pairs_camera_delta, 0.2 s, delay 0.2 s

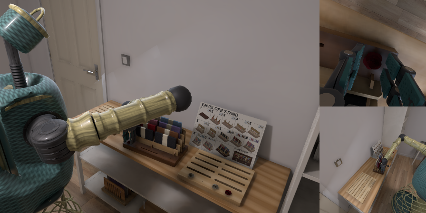R -195 214 1556, -2 88 48, -87 -25 43, 40. Base. Camera 1744, 3 -89 -45

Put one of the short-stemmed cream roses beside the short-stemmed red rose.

position x=+19 y=-62 z=-46 rotation rx=+0.3 ry=-3.4 rz=-1.7 | base forward=+0 left=+0 turn_left=+0.0
